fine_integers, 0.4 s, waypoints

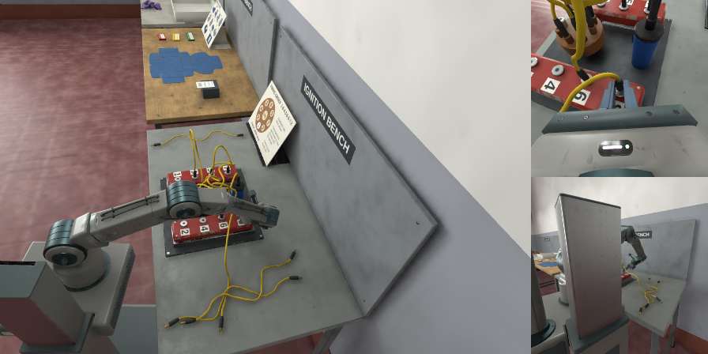R 364 -529 114, 62 45 -64, 60 -80 1, 14. Base. Camera -518 -511 1210, 70 -8 -71, -3 -100 9
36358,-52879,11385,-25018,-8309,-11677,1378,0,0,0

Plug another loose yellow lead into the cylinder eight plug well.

36330,-52793,10553,-25134,-8322,-11463,0,-1,-7,1
